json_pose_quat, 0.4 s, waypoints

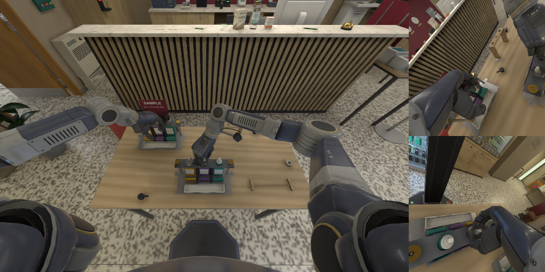R 406 0 157, 0 -1 -100, -73 68 -1, 27, tips 14 26 124, 24 68 125, 6 69 125, -10 40 63, -21 40 56. L 498 220 244, 0 0 -100, -82 57 0, 41, tips 15 -19 124, 24 -75 126, 6 -75 126, -10 -40 66, -21 -39 59. Base. Head 0 52. Camera 110 1 720, 61 0 -79, 0 -100 0
{"right": {"position": [0.406, 0.000, 0.157], "rotation": [0.001, 0.397, -0.918, 0.004], "gripper": 0.027, "thumb": [0.014, 0.026, 0.124], "index": [0.024, 0.068, 0.125], "middle": [0.006, 0.069, 0.125], "ring": [-0.010, 0.040, 0.063], "little": [-0.021, 0.040, 0.056]}, "left": {"position": [0.498, 0.220, 0.244], "rotation": [0.000, -0.463, 0.886, -0.002], "gripper": 0.041, "thumb": [0.015, -0.019, 0.124], "index": [0.024, -0.075, 0.126], "middle": [0.006, -0.075, 0.126], "ring": [-0.010, -0.040, 0.066], "little": [-0.021, -0.039, 0.059]}, "base": [0.000, 0.000, 0.000], "head": [0.001, 0.907]}

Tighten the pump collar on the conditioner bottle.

{"right": {"position": [0.406, -0.001, 0.157], "rotation": [-0.001, 0.012, -1.000, 0.003], "gripper": 0.013, "thumb": [0.017, 0.049, 0.116], "index": [0.022, 0.056, 0.121], "middle": [0.005, 0.056, 0.120], "ring": [-0.010, 0.040, 0.059], "little": [-0.021, 0.040, 0.053]}, "left": {"rotation": [0.000, -0.463, 0.886, -0.001], "thumb": [0.016, -0.018, 0.124], "index": [0.024, -0.074, 0.126], "ring": [-0.010, -0.041, 0.065]}}
